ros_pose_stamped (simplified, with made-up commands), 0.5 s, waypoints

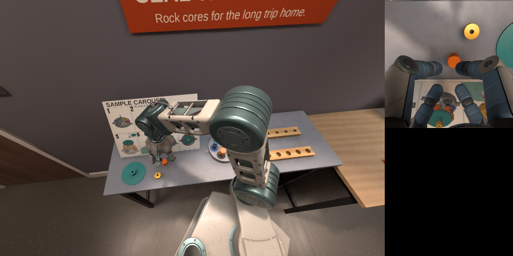R 174 455 95, 0 -1 -100, 13 99 -1, 36, tips 0 -27 157, 28 0 158, 0 28 157, -27 0 157. Base. Head 31 55. Camera 2 200 714, 49 29 -82, 51 -86 0
pose: {position: {x: 0.1744, y: 0.4546, z: 0.0955}, orientation: {x: 0.064, y: 0.998, z: -0.004, w: 0.001}}
gripper: {position: 0.0359}
thumb: {thumb_x: 0.0000, thumb_y: -0.0272, thumb_z: 0.1572}
index: {index_x: 0.0276, index_y: 0.0000, index_z: 0.1576}
middle: {middle_x: 0.0000, middle_y: 0.0277, middle_z: 0.1574}
ring: {ring_x: -0.0271, ring_y: 0.0000, ring_z: 0.1570}
base: {forward: 0.0000, left: 0.0000, turn_left: 0.000}
head: {pan: 0.537, tilt: 0.963}

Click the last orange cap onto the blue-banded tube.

pose: {position: {x: 0.1663, y: 0.4645, z: 0.0757}, orientation: {x: 0.064, y: 0.998, z: 0.000, w: 0.000}}
gripper: {position: 0.0360}
index: {index_x: 0.0269, index_y: 0.0000, index_z: 0.1577}
middle: {middle_x: 0.0000, middle_y: 0.0275, middle_z: 0.1568}
ring: {ring_x: -0.0266, ring_y: 0.0000, ring_z: 0.1570}
base: {forward: 0.0000, left: 0.0001, turn_left: 0.000}
